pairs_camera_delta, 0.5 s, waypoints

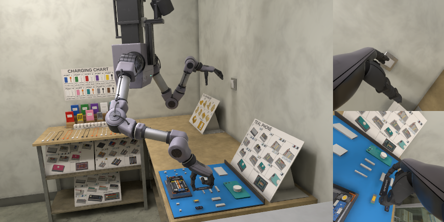R 160 335 1150, 5 98 21, 100 -6 7, 41, tips 15 8 124, 24 84 125, 5 44 72, -11 40 64, -27 38 57. L 344 -218 1892, 43 83 37, -90 35 26, 96, tips 15 12 123, 26 -105 124, 5 -106 125, -16 -106 122, -40 -102 103. Base. Camera 665, -5 -97 -22

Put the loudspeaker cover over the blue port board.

R: position x=-86 y=+0 z=+55 rotation rx=+0.5 ry=-0.1 rz=-0.1 grip=-3 thumb thumb_x=+0 thumb_y=+2 thumb_z=+0 index index_x=+0 index_y=-2 index_z=+0 middle middle_x=+0 middle_y=+0 middle_z=+0 ring ring_x=+0 ring_y=+0 ring_z=+0 little little_x=+0 little_y=+0 little_z=+1 | L: position x=+0 y=+0 z=+0 rotation rx=+0.1 ry=-0.1 rz=-0.1 thumb thumb_x=+0 thumb_y=+0 thumb_z=+0 index index_x=+0 index_y=+0 index_z=+0 middle middle_x=+0 middle_y=+0 middle_z=+0 | base forward=+0 left=+0 turn_left=+0.0
